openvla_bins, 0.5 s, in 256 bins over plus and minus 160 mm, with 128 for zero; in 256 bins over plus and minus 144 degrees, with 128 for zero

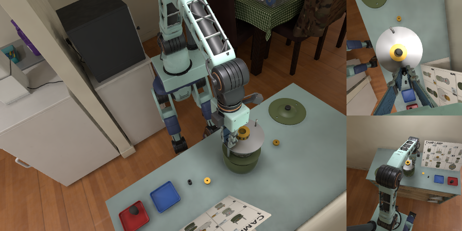R 185 81 708, 19 61 76, 49 61 -62, 15. Base. Camera 1706, -20 -60 -77

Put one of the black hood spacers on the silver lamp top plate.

128 128 128 128 128 128 56 128 128 128
